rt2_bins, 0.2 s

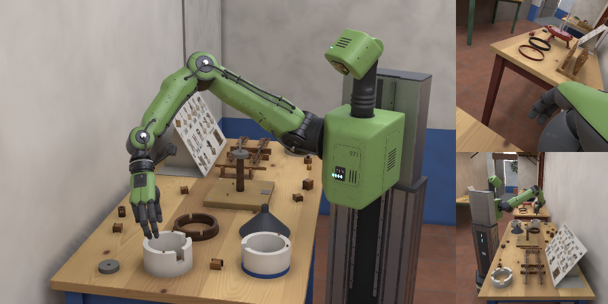R 527 -331 952, -9 19 -98, 86 52 2, 75, tips 15 2 124, 24 92 126, 6 92 125, -10 40 66. Base. Camera 1540 629 1643, -76 -55 -34, -58 81 0

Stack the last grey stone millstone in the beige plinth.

0 128 128 116 128 128 128 54 128 128 128 128 128 128 128 128 128 128 128 128 128 128 128
